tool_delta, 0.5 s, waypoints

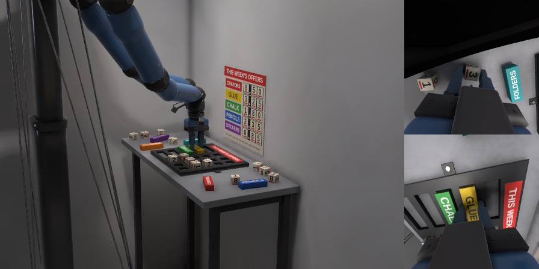R -21 632 2243, 1 100 -1, 90 0 43, 29. L -15 634 2509, 22 98 -1, -3 0 -100, 39. Base. Camera 663, 0 25 97, 100 -1 0

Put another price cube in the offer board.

R500499497500500500515 L501501497500500500485
